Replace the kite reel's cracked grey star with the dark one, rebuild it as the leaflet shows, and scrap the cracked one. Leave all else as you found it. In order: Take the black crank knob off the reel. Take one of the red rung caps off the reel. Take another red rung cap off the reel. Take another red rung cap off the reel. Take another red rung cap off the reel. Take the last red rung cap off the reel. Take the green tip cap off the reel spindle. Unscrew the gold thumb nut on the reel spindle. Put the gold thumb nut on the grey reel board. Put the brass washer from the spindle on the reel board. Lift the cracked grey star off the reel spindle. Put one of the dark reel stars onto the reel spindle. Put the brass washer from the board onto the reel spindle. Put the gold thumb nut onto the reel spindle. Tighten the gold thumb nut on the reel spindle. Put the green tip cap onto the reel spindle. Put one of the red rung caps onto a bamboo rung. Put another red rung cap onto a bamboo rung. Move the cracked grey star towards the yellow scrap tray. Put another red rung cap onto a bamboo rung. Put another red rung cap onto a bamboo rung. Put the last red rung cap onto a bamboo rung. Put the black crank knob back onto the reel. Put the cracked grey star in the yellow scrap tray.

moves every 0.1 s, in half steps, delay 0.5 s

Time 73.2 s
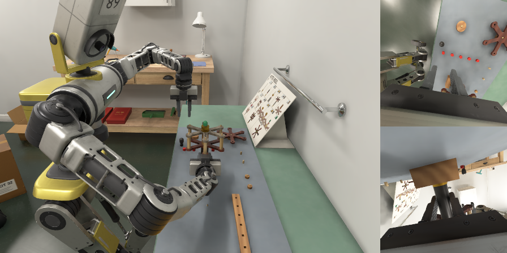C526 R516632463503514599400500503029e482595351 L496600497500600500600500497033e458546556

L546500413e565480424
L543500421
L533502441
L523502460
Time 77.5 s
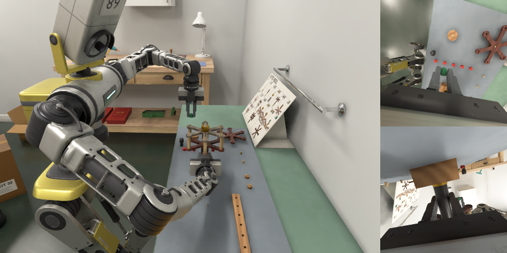C526 R517632463503514599400500503029e482595351 L503613509500600500600500497016e452552559

L500558500
L500538500
L500526500
L500520500
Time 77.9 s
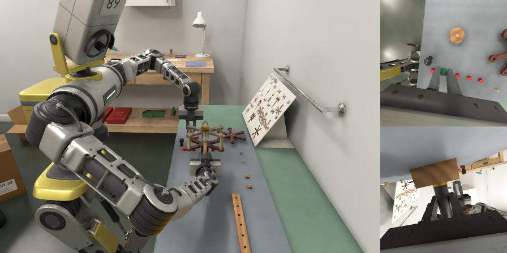C526 R517632463503514599400500503029e482595351 L503638509500600501600500497016e457557558

L500512500
hold
hold
L500502500500500500517
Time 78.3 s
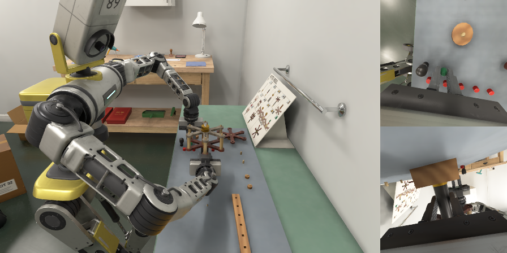C526 R517632463503514599400500503029e482595351 L503648509500600500600500497016e460560556

hold
hold
hold
L500488500
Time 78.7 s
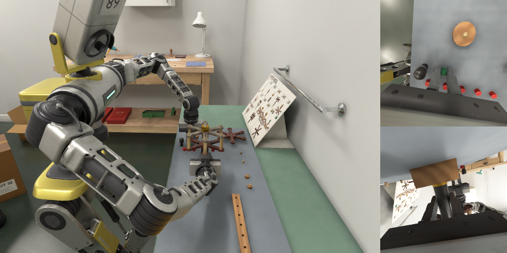C526 R516632463503514599400500503029e482595351 L503649509500600500600500497016e460560556

L500470500
L502446499
L500422500
L499404498
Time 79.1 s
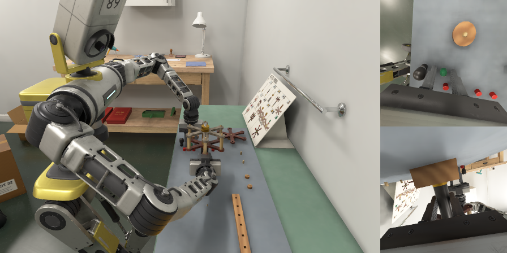C526 R516632463503514599400500503029e482595351 L503650509500600501600500497033e460560556

L500398500e474476511
L500394500e479476508
L501392497e487474504
L502396490e501474497
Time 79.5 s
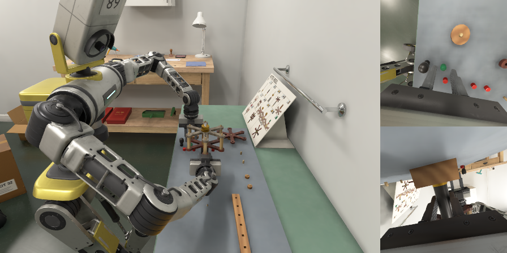C526 R516632463503514599400500503029e482595351 L503638509500600500600500497033e456558558

L506400477e519468488
L510416466500520500500
L511440459500554500500
L513462454501582502500
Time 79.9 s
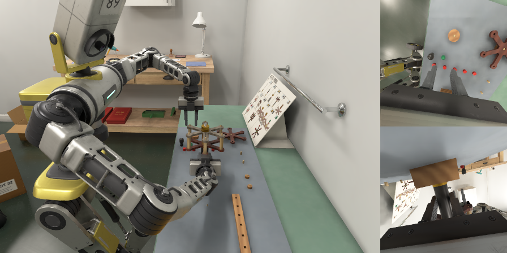C526 R516632463503514599400500503029e482595351 L503616509500600500600500497033e452553559

L515474448501598502500
L516482441498604501511e549476467
L517488436498608501500e552478461
L519494430500608500500e557484457
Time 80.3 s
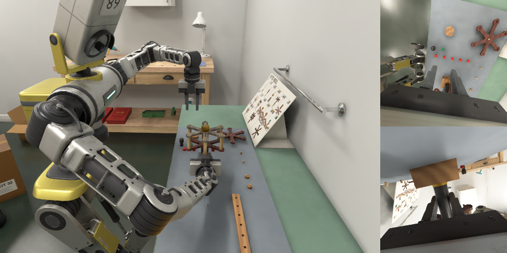C526 R516632463503514599400500503029e482595351 L505598502501600500598499478033e457546557

L521500425500608500500e558490451
L521500425500610500500e557492448
L519500426500610500500e553494445
L520500428497606499500e549498445
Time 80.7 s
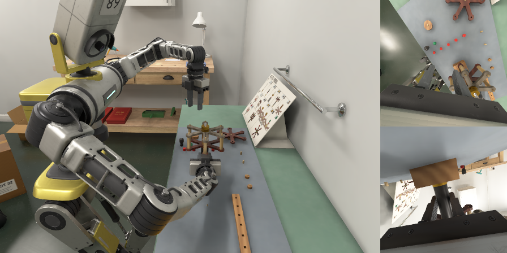C526 R516632463503514599400500503029e482595351 L508593490500600500555500417044e468542549

L519500430497600499500e543502448
L516500443500586500500e535502454
L511502459500562500500e524502463
L506500475500536500500
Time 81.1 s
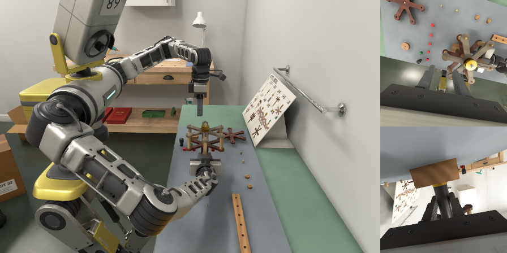C526 R517632463503514599400500503029e482595351 L512593474500600501477501403044e480540538

L502500490
L502500499497504499500
L501500502
L500500500500500500500
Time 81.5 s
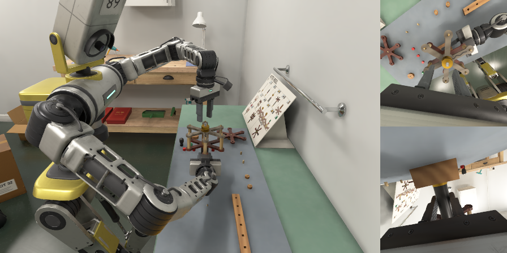C526 R517632463503514599400500503029e482595351 L516593461500600501424500435044e488540528

L500506500
L500516500
L500526500
L500532500
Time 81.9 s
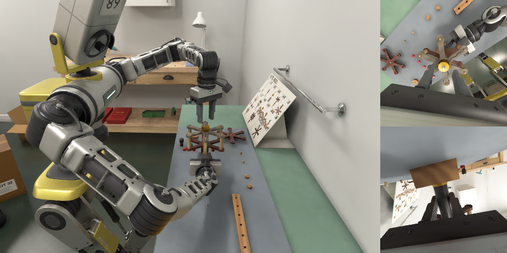C526 R517632463503514599400500503029e482595351 L516593460500600500420500440044e489540527

L500530500
L500522500
L500512500
hold
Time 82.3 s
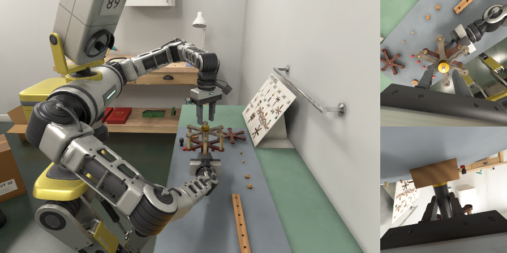C526 R517632463503514599400500503029e482595351 L516596460500600500420500440044e489542527

L500502500
L500500500500500500460
L500500500500500500460
L500500500500500500471
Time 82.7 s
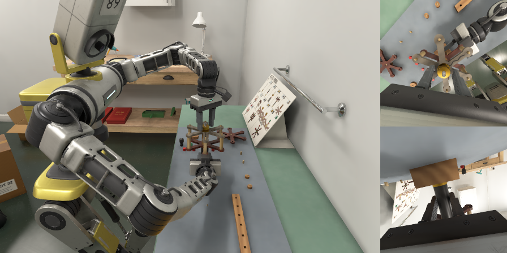C526 R517632463503514599400500503029e482595351 L516601460500600500420500440044e490544527

hold
L501500502500492500500
L501500502500454500500
L500500500500412500500e499490498
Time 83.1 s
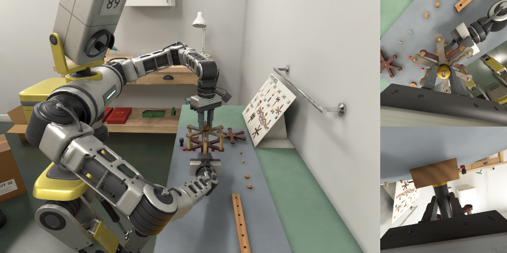C526 R517632463503514599400500503029e482595351 L516601460500600500420500440029e490544527

L500500500500392500500
L500500500500390500500e498486496
L501500502500390500500
L500500500500390500500e498486496
L500500500500390500500
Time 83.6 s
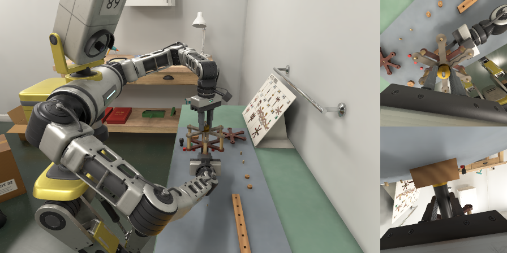C526 R517632463503514599400500503029e482595351 L516601460500600500435500424029e490543527

L500500500502390499500
L501500502502390499500e498488496
L501500502500392500500
L501500502500392500500e496484497
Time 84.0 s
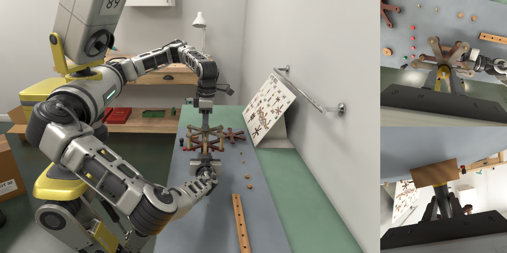C526 R517632463503514599400500503029e482595351 L516601460500600500512500401029e489541527

L500500500500390500500
L500500500500390500500
L500500500500390500500e496482495
L500500500500390500500
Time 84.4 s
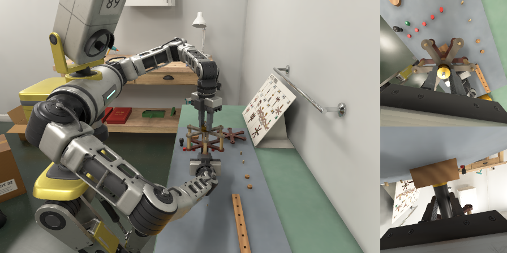C526 R516632463503514599400500503029e482595351 L516601460500600500580500441029e489539526

L500500500502390499500
L502500499502390499500e497482495
L501500502500390500500
L501500502500390500500
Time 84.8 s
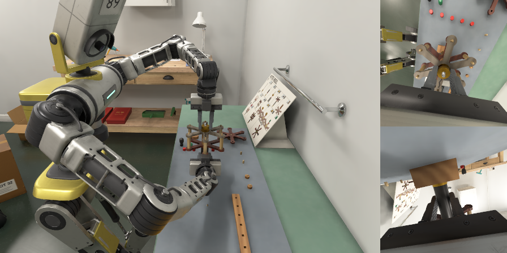C526 R516632463503514599400500503029e482595351 L516601460500600500598500518029e488535526

L501500502502392499500e494480492
L500500500502392499500
L501500502502390499500
L501500502500390500500e495476489
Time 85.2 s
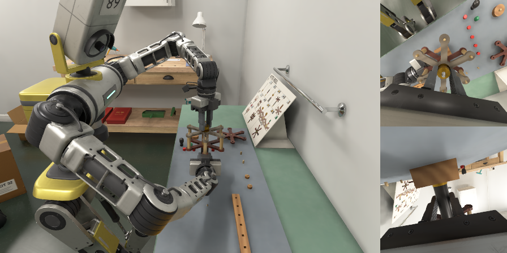C526 R516632463503514599400500503029e482595351 L516601460500600500554500584029e487532525

L501500502500390500500
L500500500502390499500
L500500500500390500500e494478487
L500500500500390500500
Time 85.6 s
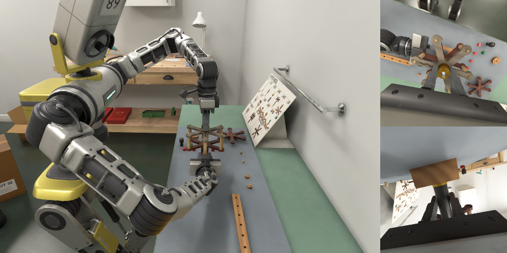C526 R516632463503514599400500503029e482595351 L516601460500600500476500597029e486529523

L500500500500398500500
L500500500500436500500
L500500500500478500514
L500500500500496500507
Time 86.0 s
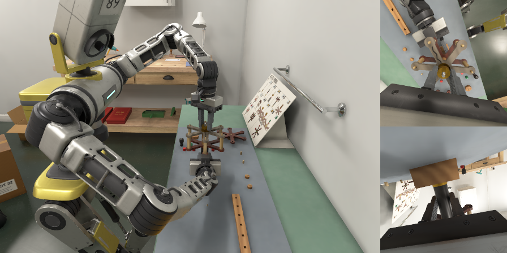C526 R516632463503514599400500503029e482595351 L516601460500600500413500549029e485523521

L500500500500508500500
L500498500500546500500e501504502
L500500500500588500500
L500500500500606500500
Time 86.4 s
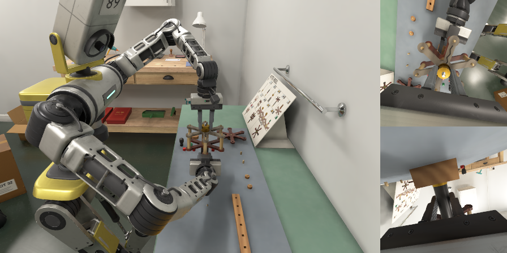C526 R516632463503514599400500503029e482595351 L516601460500600500400500492031e484521520

L500500500500610500500e507522510
L500500500500610500500
L500500500500610500500
L500500500500610500500e506518508
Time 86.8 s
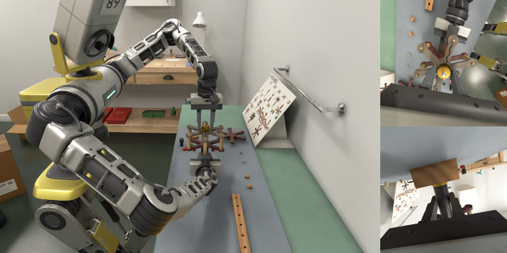C526 R516632463503514599400500503029e482595351 L516601460500600500401500514036e485522520

L500500500500610500500
L500500500500610500500e504516505
L500502500500610500500
L500500500500610500500
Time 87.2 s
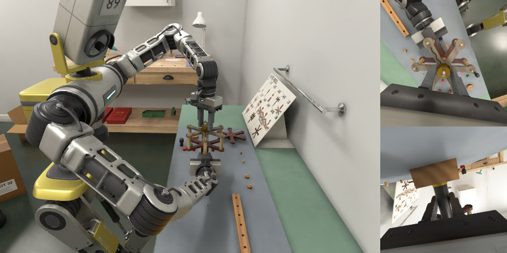C526 R516632463503514599400500503029e482595351 L516601460500600500443500582036e486528523

L500500500500610500500e504514505
L500500500500610500500
L500500500500610500500
L500502500500610500500e503512501
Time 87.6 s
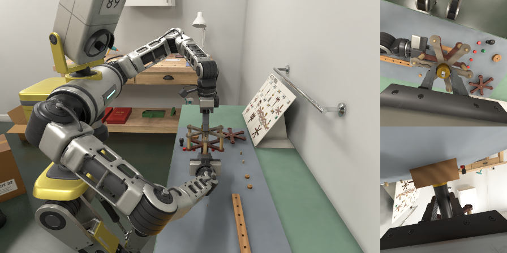C526 R516632463503514599400500503029e482595351 L516601460500600500511500599036e487530524

L501500502500610500500
L500498500500610500500
L500500500500610500500e504514503
L500502500502610499500
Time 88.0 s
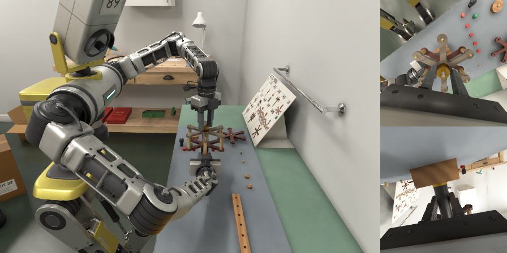C526 R516632463503514599400500503029e482595351 L516601460500600500586500551036e488535526

L500500500500610500500e503510501
L500500500500610500500
L500500500500610500500
L500500500500610500500e501508502
